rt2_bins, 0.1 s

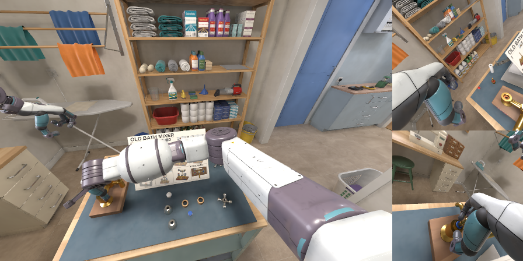R 517 358 107, 1 -1 -100, 68 73 0, 19, tips 24 30 133, 25 85 135, 9 55 84. L 722 502 342, 0 0 -100, -92 40 0, 24, tips 24 -28 133, 25 -89 135, 9 -54 92. Base. Camera 123 -17 708, 79 -15 -59, -18 -98 0

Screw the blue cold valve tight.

0 128 128 128 128 128 155 221 128 130 128 128 126 128 128 128 130 128 128 128 128 128 128 204 128 128 128 128 128 128 128 128 128 128 128 128
